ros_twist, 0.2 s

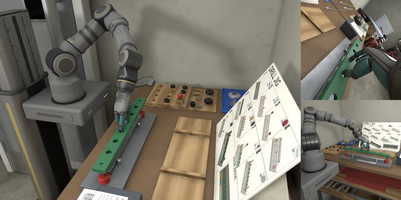R 395 -196 89, -6 2 -100, -5 -100 -1, 14, tips 15 20 105, 16 59 106, 4 34 54. Base. Camera 666 -793 534, -25 84 -48, 96 26 -4

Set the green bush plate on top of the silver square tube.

twist: {linear: {x: -0.001, y: 0.002, z: -0.010}, angular: {x: -0.10, y: -0.02, z: -0.01}}
gripper: {position: 0.000}
thumb: {thumb_x: 0.000, thumb_y: 0.000, thumb_z: 0.000}
index: {index_x: 0.000, index_y: 0.000, index_z: 0.000}
middle: {middle_x: 0.000, middle_y: 0.000, middle_z: 0.000}
cmd_vel: {linear: {x: 0.000, y: 0.000}, angular: {z: 0.00}}
